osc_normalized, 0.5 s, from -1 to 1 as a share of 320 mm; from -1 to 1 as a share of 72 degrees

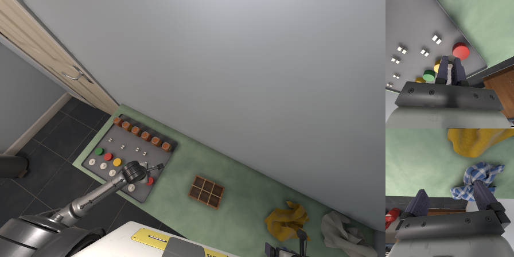R 50 -400 171, 0 0 -100, 0 -100 0, 94. L 191 268 91, 0 0 -100, -92 -39 0, 12. Base. Head 15 69. Camera 214 15 883, 35 9 -93, 26 -97 0

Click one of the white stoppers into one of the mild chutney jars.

[0.000, 0.000, 0.000, 0.000, 0.000, 0.000, -1.00, 0.396, -0.092, 0.139, -0.003, 0.003, 0.480, 1.00, 0.000, 0.000, 0.000, 0.000, 0.000]
